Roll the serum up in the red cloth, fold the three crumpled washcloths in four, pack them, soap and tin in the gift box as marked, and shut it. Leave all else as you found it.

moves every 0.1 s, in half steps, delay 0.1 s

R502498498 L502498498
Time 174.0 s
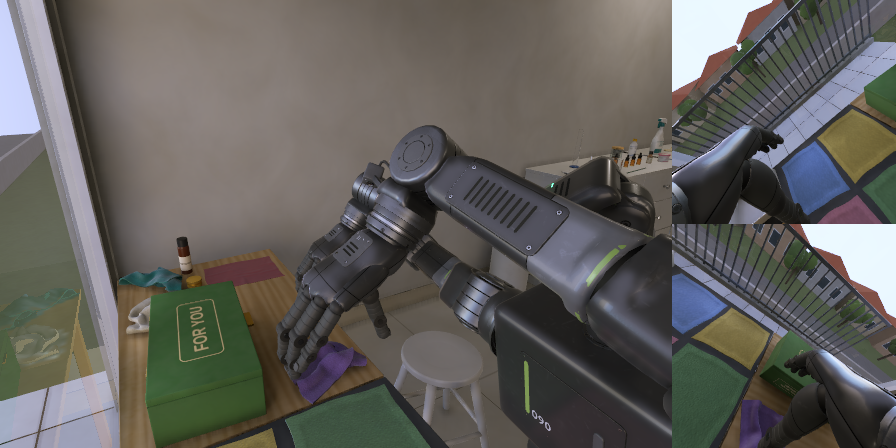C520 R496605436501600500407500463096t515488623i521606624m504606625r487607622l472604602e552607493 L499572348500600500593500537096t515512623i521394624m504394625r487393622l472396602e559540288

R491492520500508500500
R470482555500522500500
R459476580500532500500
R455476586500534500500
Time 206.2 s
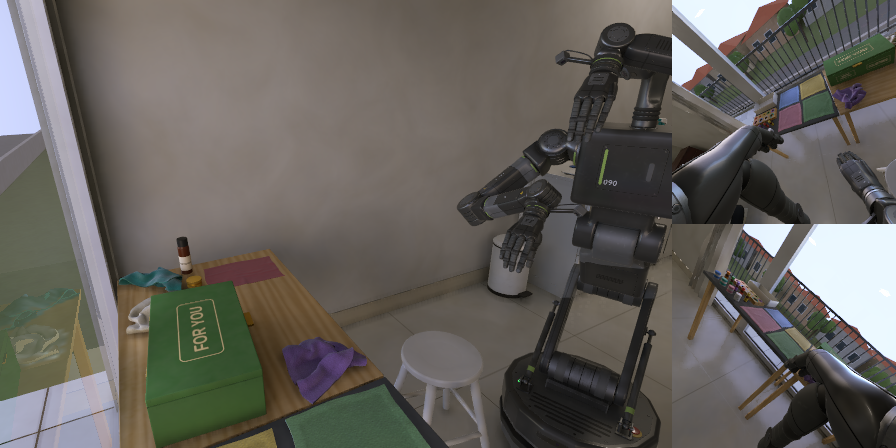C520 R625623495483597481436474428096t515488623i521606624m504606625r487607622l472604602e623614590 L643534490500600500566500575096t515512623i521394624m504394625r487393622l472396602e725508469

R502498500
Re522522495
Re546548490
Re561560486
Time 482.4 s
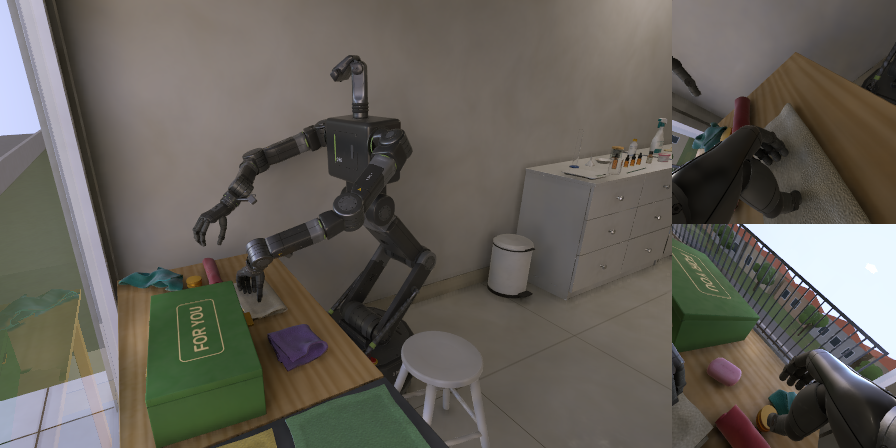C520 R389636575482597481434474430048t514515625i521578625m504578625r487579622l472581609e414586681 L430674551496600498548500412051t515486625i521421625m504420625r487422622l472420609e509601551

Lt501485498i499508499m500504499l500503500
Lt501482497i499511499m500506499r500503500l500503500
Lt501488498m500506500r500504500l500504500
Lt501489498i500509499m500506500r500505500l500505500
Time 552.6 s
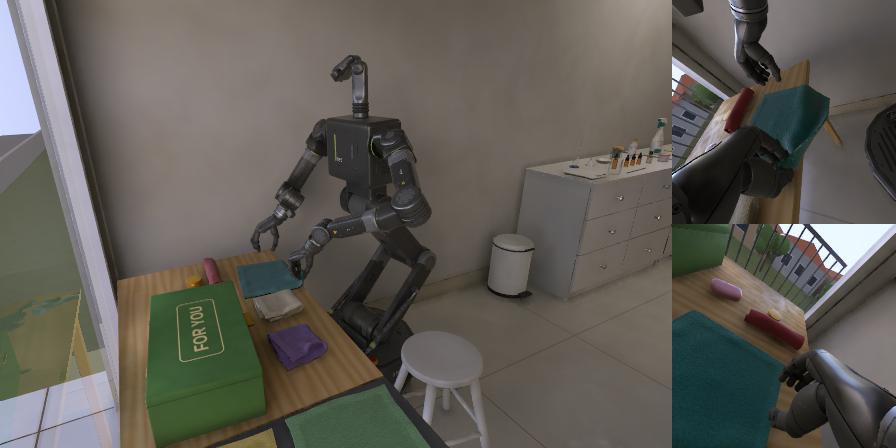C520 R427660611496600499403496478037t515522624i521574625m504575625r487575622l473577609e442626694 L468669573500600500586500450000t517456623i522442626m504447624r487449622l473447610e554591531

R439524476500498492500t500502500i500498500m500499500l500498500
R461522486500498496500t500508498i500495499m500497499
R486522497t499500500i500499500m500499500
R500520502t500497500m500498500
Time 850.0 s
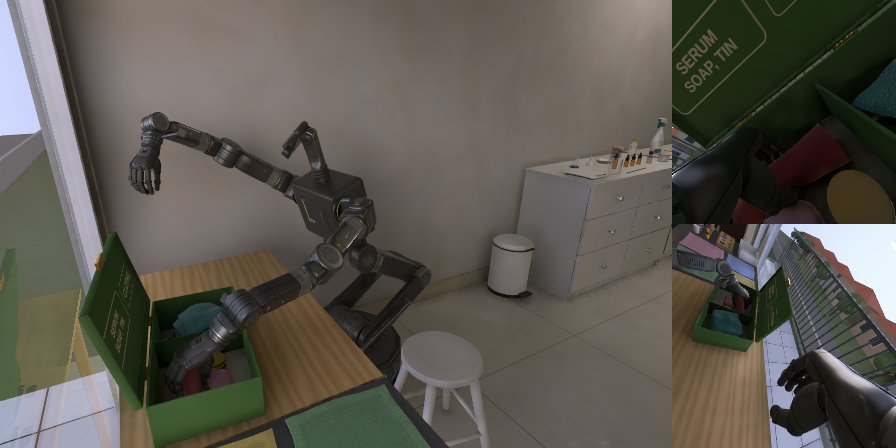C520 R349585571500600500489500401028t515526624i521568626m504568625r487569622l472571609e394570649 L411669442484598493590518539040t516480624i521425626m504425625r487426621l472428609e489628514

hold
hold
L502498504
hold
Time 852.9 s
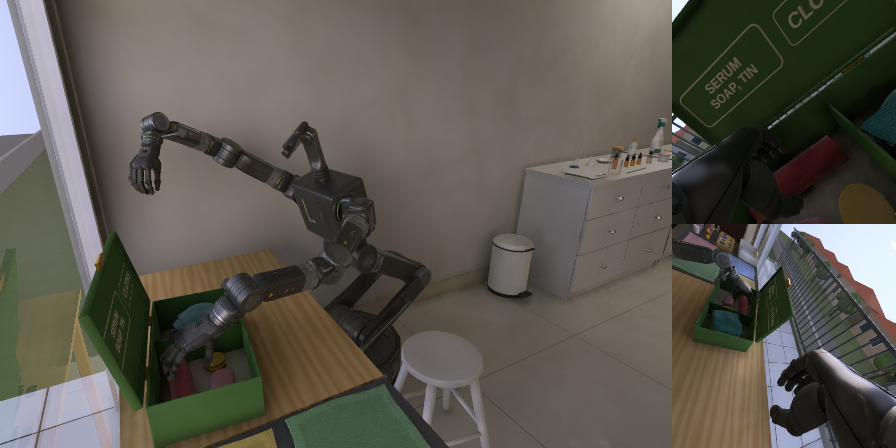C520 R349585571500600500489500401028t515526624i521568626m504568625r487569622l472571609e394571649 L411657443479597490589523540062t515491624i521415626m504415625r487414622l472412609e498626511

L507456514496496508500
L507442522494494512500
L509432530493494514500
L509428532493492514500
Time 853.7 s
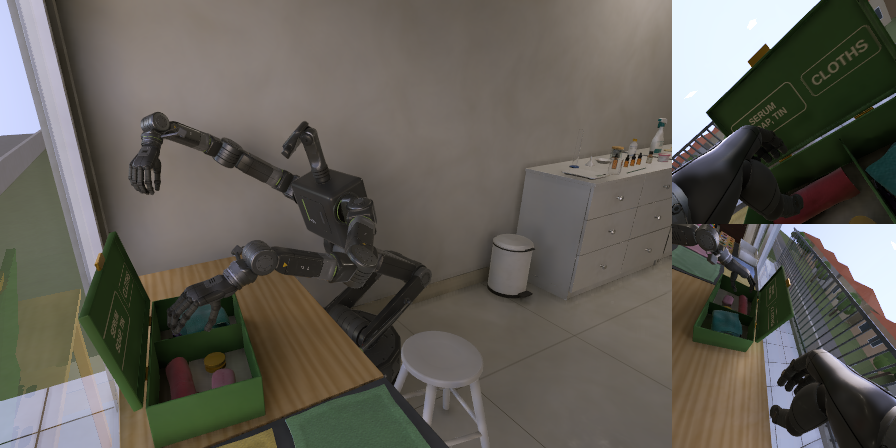C520 R349585571500600500489500401028t515526624i521568626m504568625r487569622l472571609e394571649 L414632452464591480579541545062t515491624i521415626m504415625r487414622l472412609e515625507

hold
L500496502
hold
L493474514498502502500t500494500i500505500m500505500r500505500l500505500
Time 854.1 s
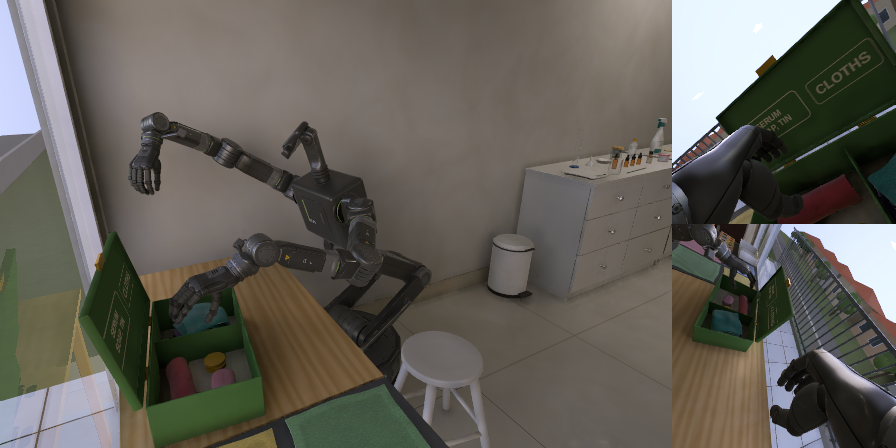C520 R349585571500600500489500401028t515526624i521568626m504568625r487569622l472571609e394571649 L414630453464591479579542545062t515491624i521415626m504415625r487414622l472412609e516625507

L479436535496502506500
L468410549494502510500m500505500r500505500
L462410550494502510500t500497500i500501500m501500500l500502500
L460422544494504510500t500492500i500504500m500501500l500501500
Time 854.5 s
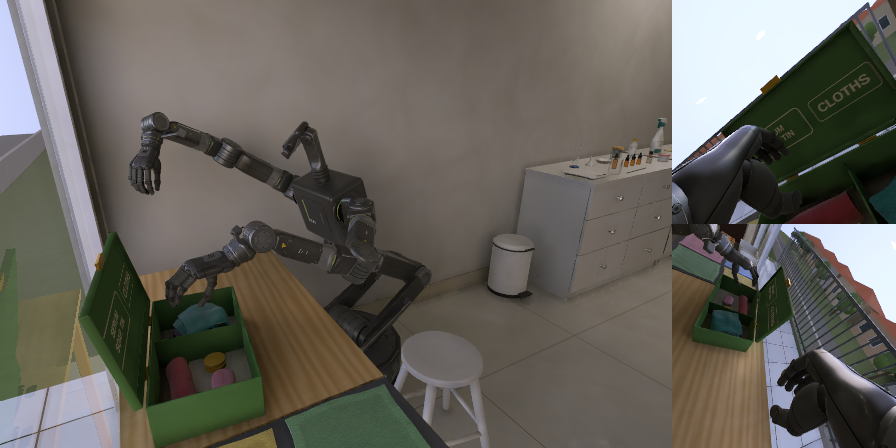C520 R349585571500600500489500401028t515526624i521568626m504568625r487569622l472571609e394571649 L409617459459588477577547543052t515486624i521420626m504420625r487419622l472417609e511621507

L456430540494504510500t500499500i500501500
L453438536494502510500t500501500
L449446532494502510500t500504500
L447454526494502510500e454478512
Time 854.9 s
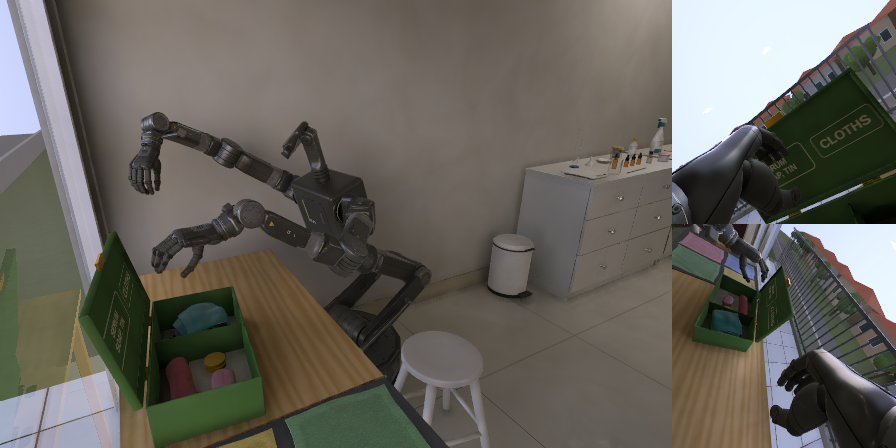C520 R349585571500600500489500401028t515526624i521568626m504568625r487569622l472571609e394571649 L399603467452584474574555539049t515484624i521421626m504420625r487420622l473418609e503617509

L445460522494502510500
L445468518494502510500
L445478516494504510500
L442482510494504512500
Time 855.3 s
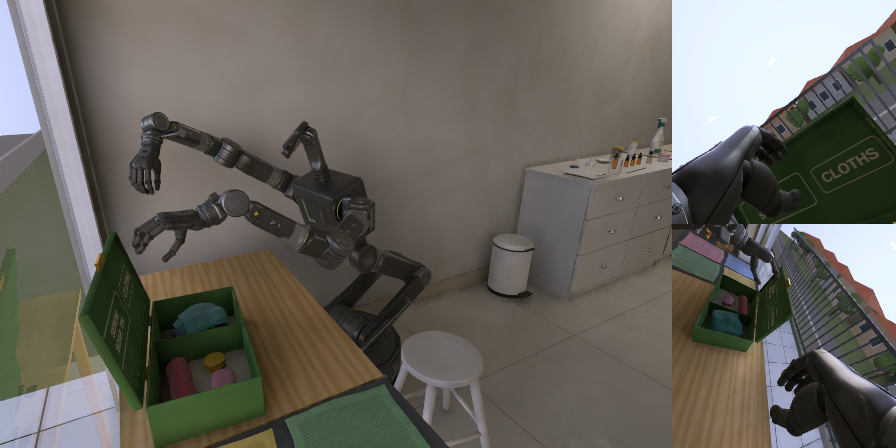C520 R349585571500600500489500401028t515526624i521568626m504568625r487569622l472571609e394571649 L386596471446579472571561536050t515485624i521421626m504420625r487420622l473418609e493613512

L440486506494502512500
L442492502496502508500
L442496500
L442500496498502502500
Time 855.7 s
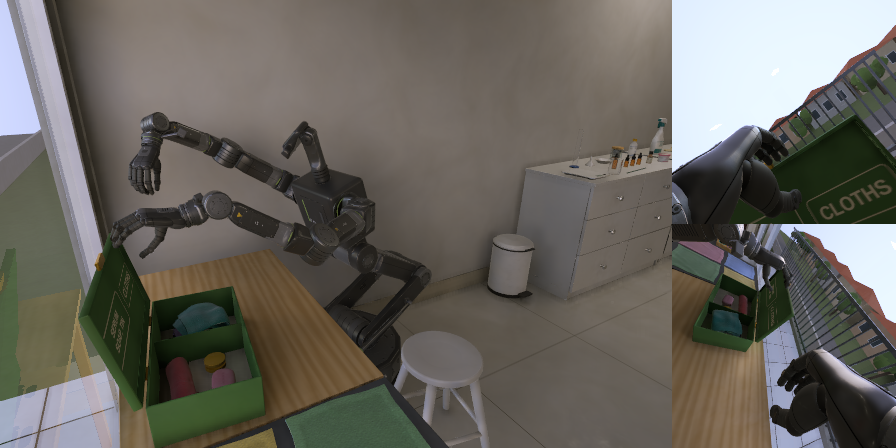C520 R349585571500600500489500401028t515526624i521568626m504568625r487569622l472571609e394571649 L373594471440575472567566532050t515485624i521421626m504420625r487420622l473418609e482611517

L440504492
L456506492
L480502499
hold
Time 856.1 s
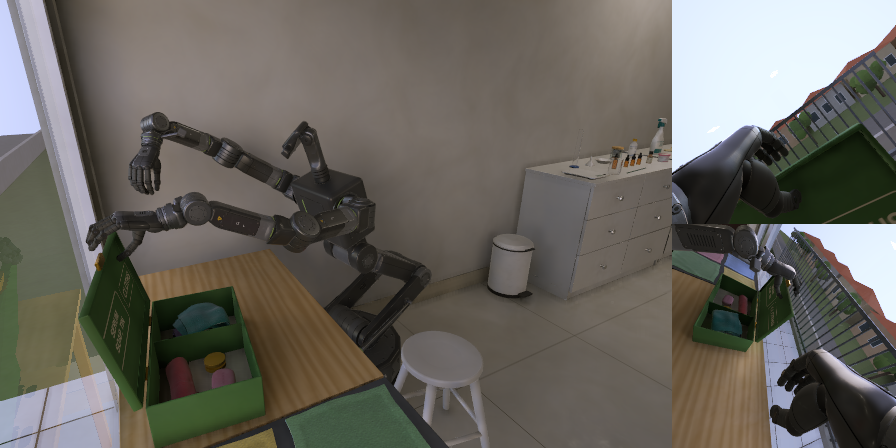C520 R349585571500600500489500401028t515526624i521568626m504568625r487569622l472571609e394570649 L362595469439574472568567531050t515485624i521421626m504420625r487420622l473418609e472605525

L506496502
L504496502500502500500
hold
L502498506500500500500
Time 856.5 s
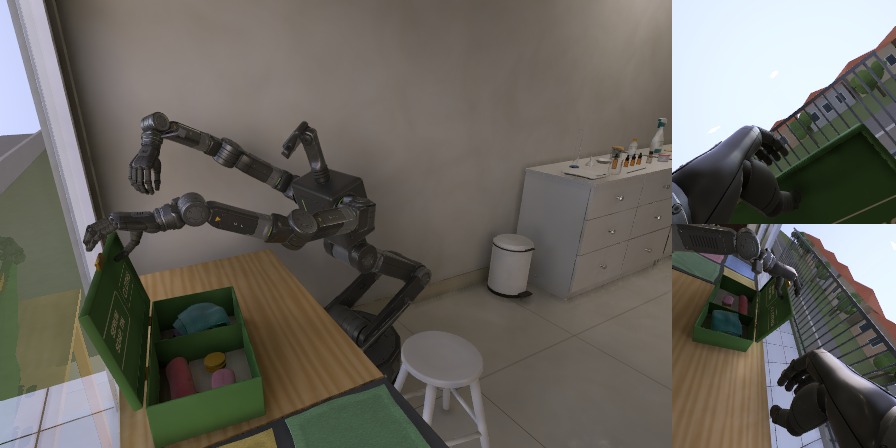C520 R349585571500600500489500401028t515526624i521568626m504568625r487569622l472571609e394570649 L362595469439574472568567531050t515485624i521421626m504420625r487420622l473418609e470604526

hold
hold
hold
hold
hold
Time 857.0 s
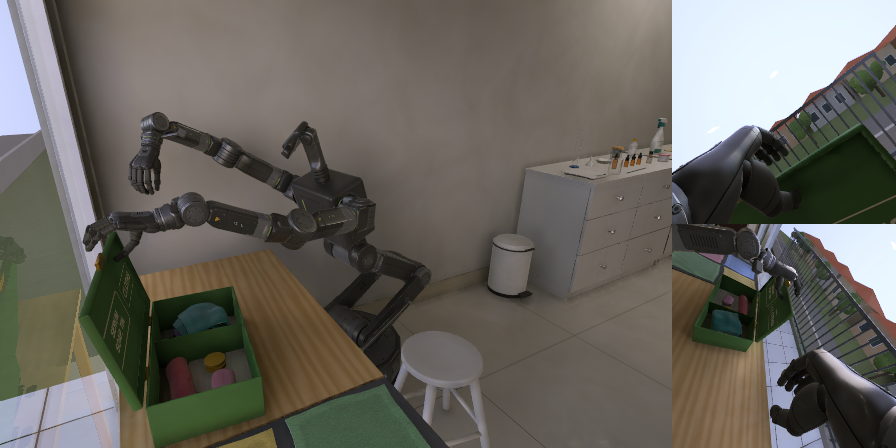C520 R349585571500600500489500401028t515526624i521568626m504568625r487569622l472571609e394570649 L362595469439574472568567531050t515485624i521421626m504420625r487420622l473418609e471605526

L506498508
hold
hold
hold
hold
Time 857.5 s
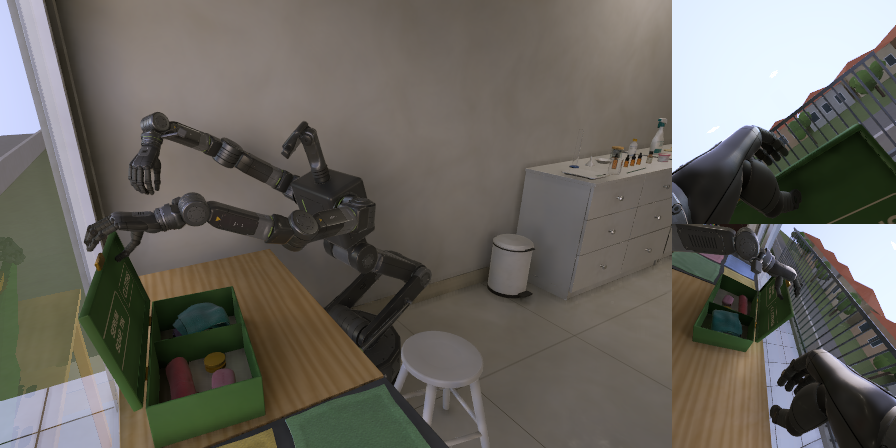C520 R349585571500600500489500401028t515526624i521568626m504568625r487569622l472571609e394570649 L362595470439574472568567531050t515485624i521421626m504420625r487420622l473418609e471605525

L504512506
L506530506
L508540504
L508534504t500499500i500501500m500502500r500502500l500501500
L512514508502500498500t500495500i500502500m500501500
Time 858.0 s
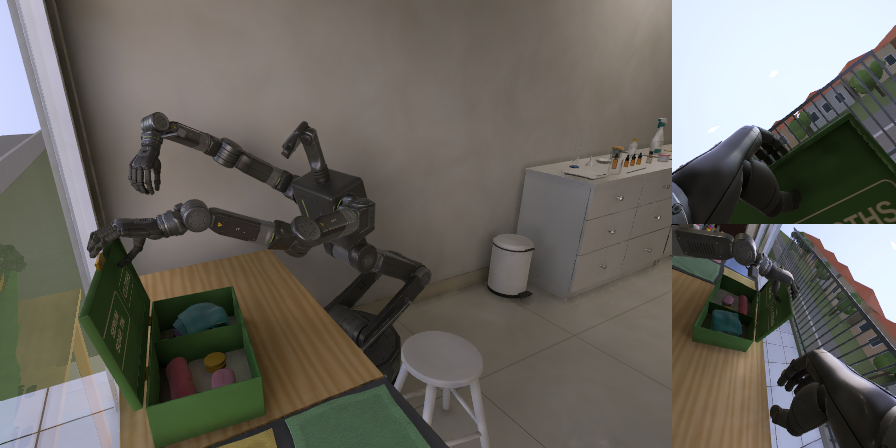C520 R349586571500600500489500401028t515526624i521568626m504568625r487569622l472571609e394571649 L363602470439574472568567531050t515485624i521421626m504420625r487420622l473418609e475612522

L518496509502500496500t500491499i500505499m500502500r500503500l500499500
L520488511502500494500t501486498i500507499m500503500l500501500
L520488511504500492500t501490499r500503500l500500499
L518484509506500490500t501492499i500505500m500504500l500500499
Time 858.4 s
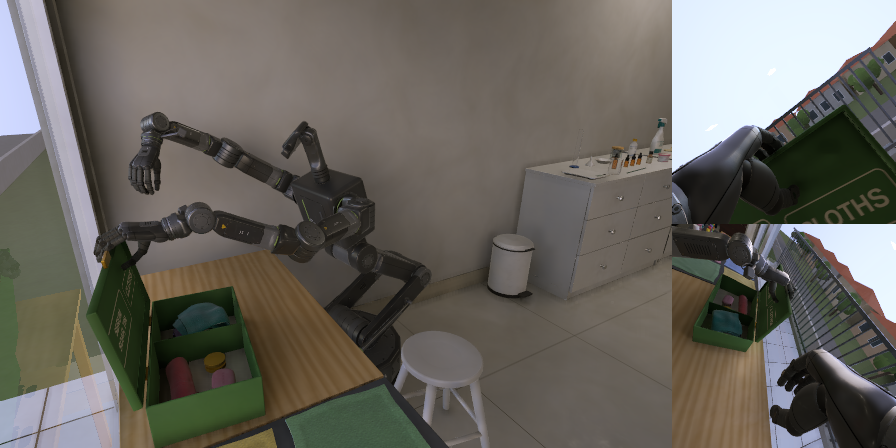C520 R349585571500600500489500401028t515526624i521568626m504568625r487569622l472571609e394570649 L366602471442577473570564532035t516475623i521426625m504423625r487423622l472418609e477612520

L518484507506500488500t499506501i500499500m500502500r500503500l500502500
L518482511506500488500i500498500m500502500l500506501
L520484511506500488500t499506501i500500501m500502500r500503500l500505501
L520484509506500488500t500499500i500500501m500500501l500506500
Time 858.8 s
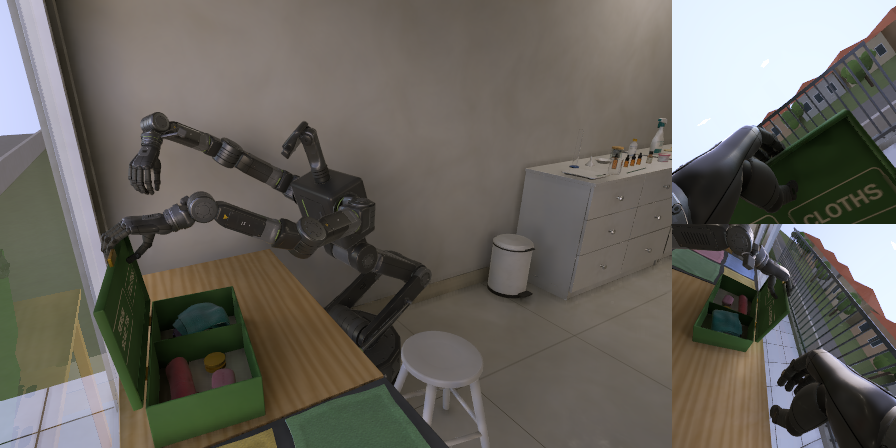C520 R349585571500600500489500401028t515526624i521568626m504568625r487569622l472571609e394570649 L370599473449582476575557535036t515477624i521427625m504426625r487426622l472422609e478608520

L518486507506500490500t500493499i500503500m500501500r500504500l500505500
L518488509504500490500t501487498i500506499m500502500
L518488509504500490500m500503499l500503500e500476504
L520488509504500490500t500504501i500501500m500502500r500501500
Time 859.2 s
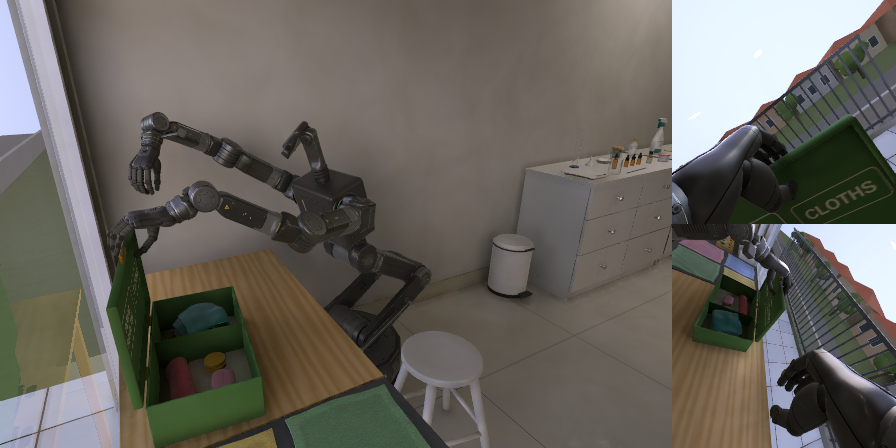C520 R349585571500600500489500401028t515526624i521568626m504568625r487569622l472571609e394570649 L374597474456587479579549536025t516469623i521431625m504428625r488430622l472427609e478603520

L522488509504500492500t499505501r500501500
L520490511504500494500t500501501i500501500m500501500l500501500
L520488511502500496500t500503500i500498500m500500501r500501500
L522486509t500498500i500501500m500501500
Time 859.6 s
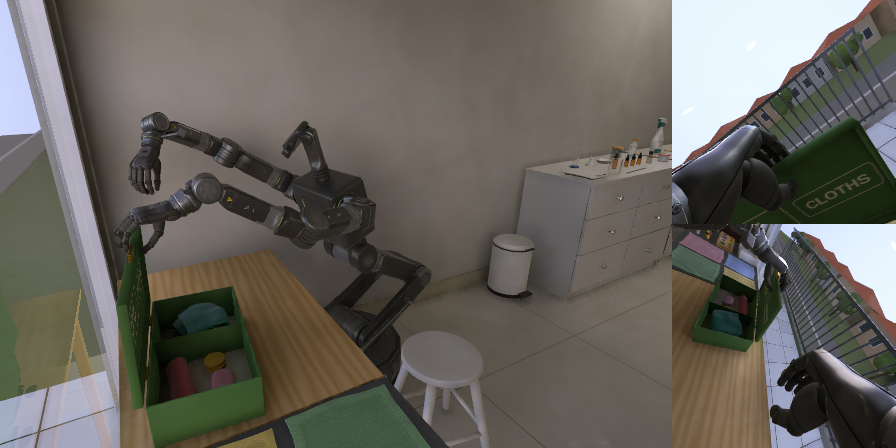C520 R349585571500600500489500401028t515526624i521568626m504568625r487569622l472571609e394570649 L378595476461590482582543538025t515471624i521432625m504429625r488431622l472429609e480601520

L524486505500500502500t499504501i500499501m500502500
L522486505498500504500
L522488505498500504500
L522492505496500506500t500502500
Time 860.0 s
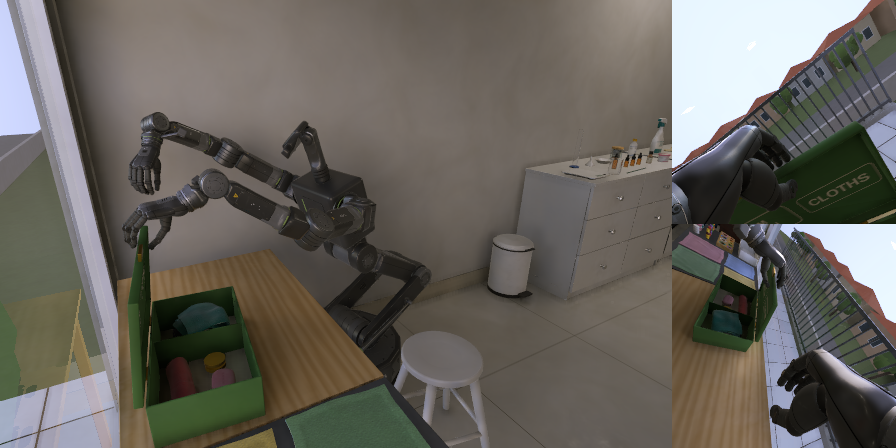C520 R349585571500600500489500401028t515526624i521568626m504568625r487569622l472571609e394570649 L382593477459589481581545538028t515474624i521431626m504431625r488431622l472429609e485603517

L524494505496498510500r500499500l500499500
L524494507494498510500
L524494509494498510500t500501500i500499500m500499500
L524498507496498510500l500499500
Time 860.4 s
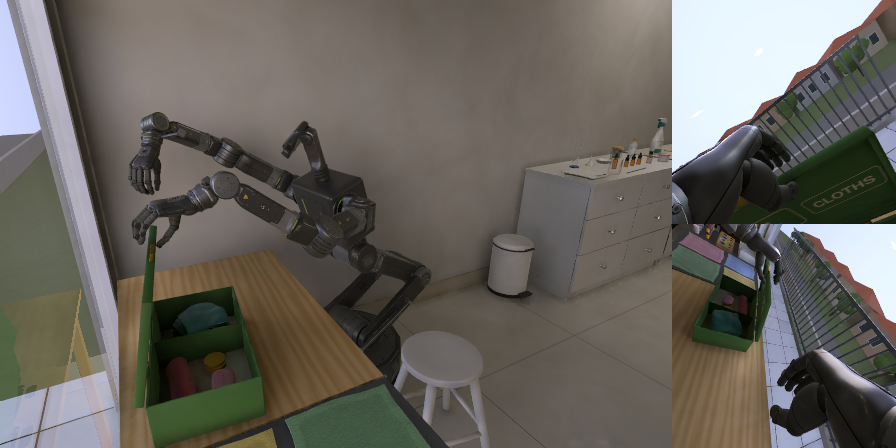C520 R349585571500600500489500401028t515526624i521568626m504568625r487569622l472571609e394570649 L387592477454586477577552537029t515475624i521431626m504431625r488430622l473428609e492608513

L526502503496498510500t500501500r500499500l500499500
L528502501494498510500m500499500
L526504503494498510500
L516502503
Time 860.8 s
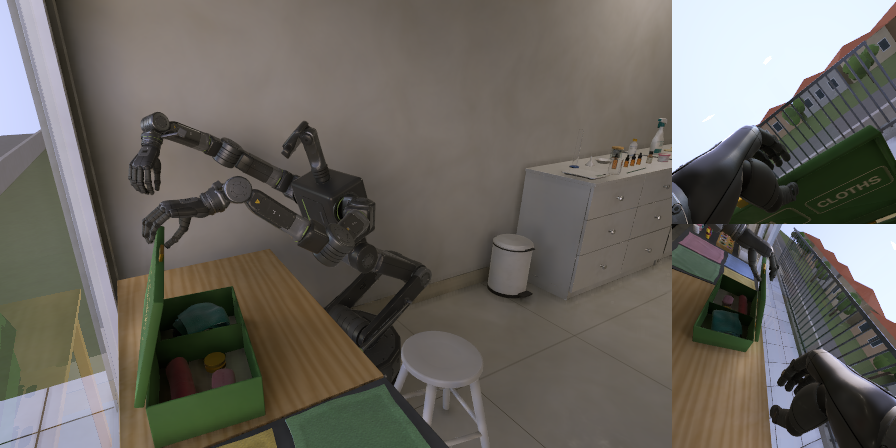C520 R349585571500600500489500401028t515526624i521568626m504568625r487569622l472571609e394570649 L392592478448581473572559536031t515476624i521430626m504430625r487429622l473427609e500613510

hold
hold
hold
hold
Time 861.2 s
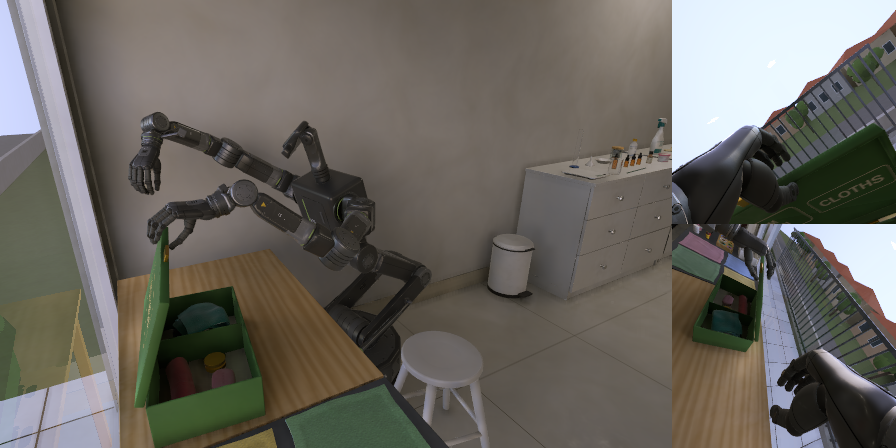C520 R349585571500600500489500401028t515526624i521568626m504568625r487569622l472571609e394570649 L393593478447580473571560536032t515477624i521430626m504430625r487429622l473427609e501614509

hold
L498496502
hold
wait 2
L528506495494498510500t500502500i500498500m500499500r500498500l500498500
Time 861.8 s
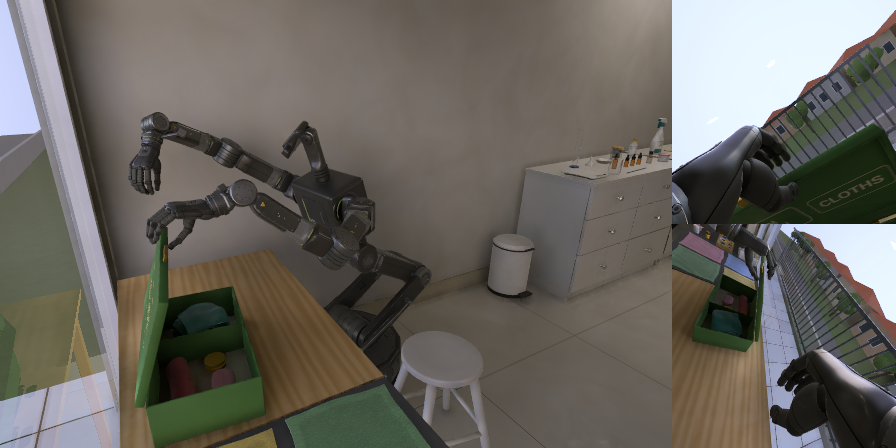C520 R349585571500600500489500401028t515526624i521568626m504568625r487569622l472571609e394570649 L393593478447580473571560536032t515477624i521430626m504430625r487429622l473427609e500614510

L556516488491496518500m500498500e571538483
L571524479491496520500t500503500i500497500m500497500r500497500l500497500
L573526477491496518500
L571532477493496514500
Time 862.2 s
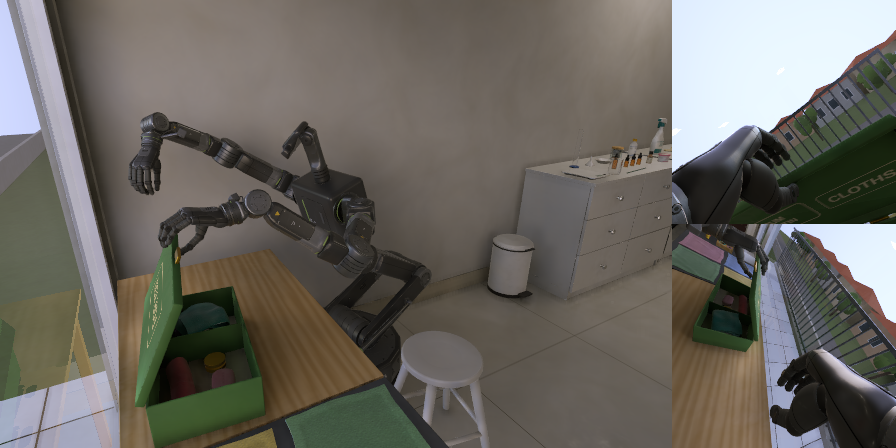C520 R349585571500600500489500401028t515526624i521568626m504568626r487569622l472571609e394571649 L404597474438571467563570534036t515479624i521428626m504427625r487427622l473425609e518622507

L569536481492496512500
L563538485492498512500
L560540492494500512500
L554542500494500510500
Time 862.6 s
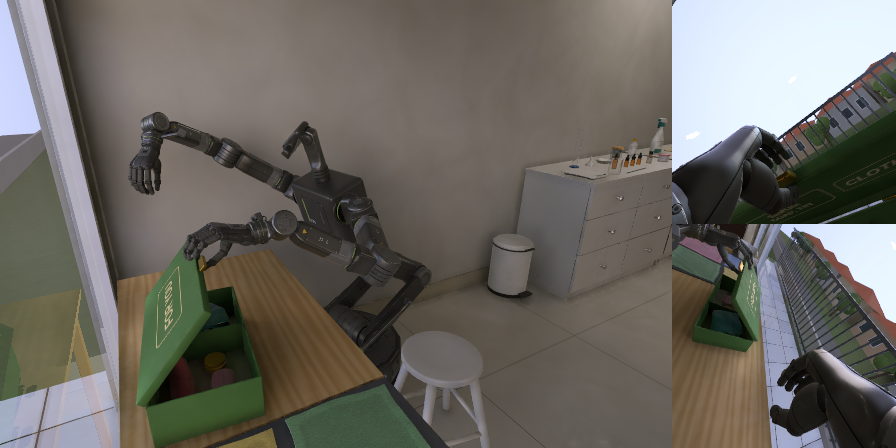C520 R349585571500600500489500401028t515526624i521568626m504568625r487569622l472571609e394571649 L418605469432563461555578531038t515480624i521427626m504426625r487426622l473424609e536628509

L548544508496500508500
L543548512498500504500t501499500
L537550515
L531554515
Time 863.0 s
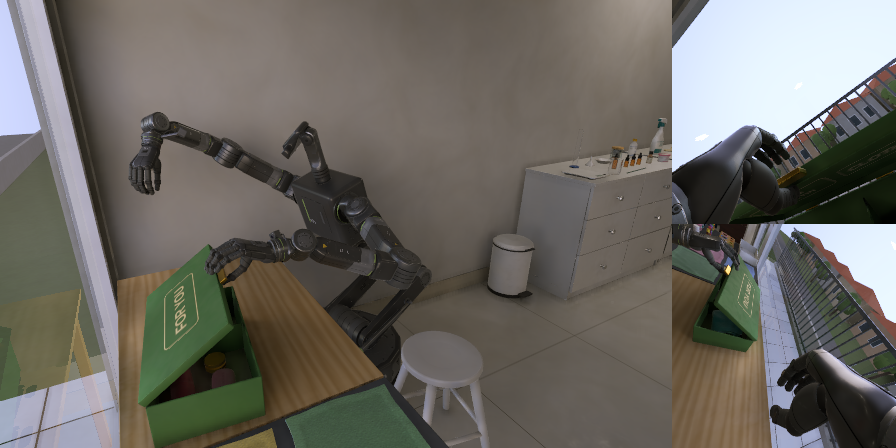C520 R349585571500600500489500401028t515526624i521568626m504568625r487569622l472571609e394571648 L428615471429558460551581529039t515480625i521427626m504426625r487426622l473424609e549631513

L527556513
L522554511
L520552511e525510513
L518548509
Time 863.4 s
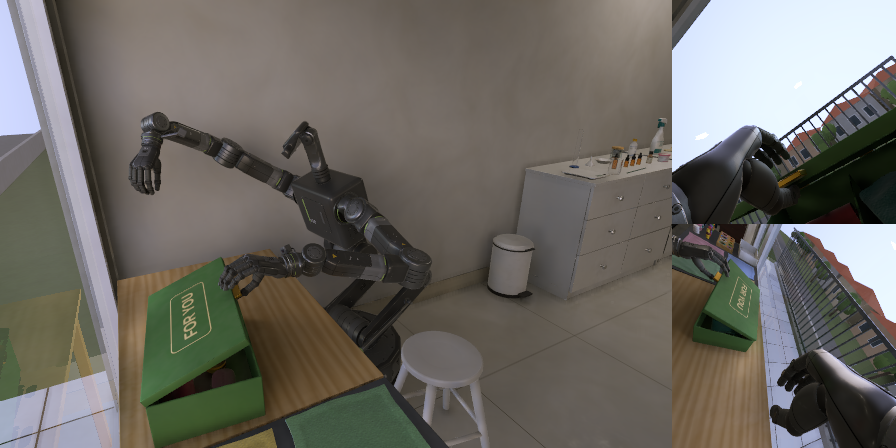C520 R349585571500600500489500401028t515526624i521568626m504568625r487569622l472571609e394571648 L434627473430559460551581529039t515480625i521427626m504426625r487426622l473424609e556633516

L514544509
L512540508t500498500
L510534506
L508526504
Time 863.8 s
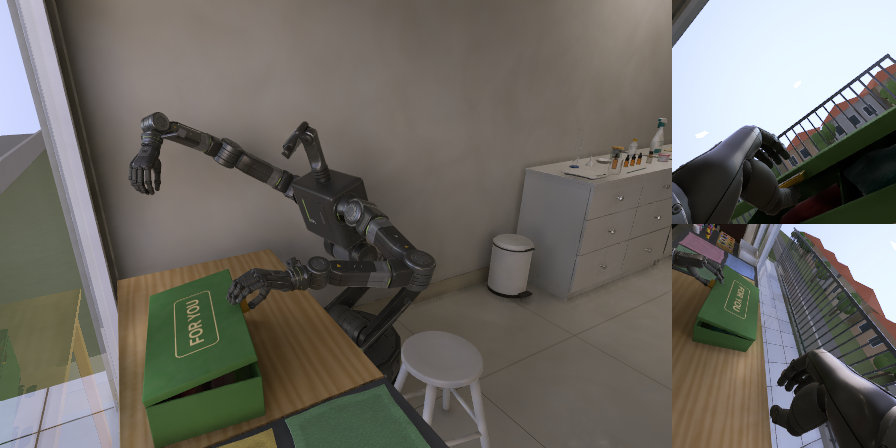C520 R349585571500600500489500401028t515526624i521568626m504568625r487569622l472571609e394571648 L436637474430559460551581529038t515480625i521427626m504426625r487426622l473424609e559638519

L504518504t499499499
L504514504
L502514504
L502512504
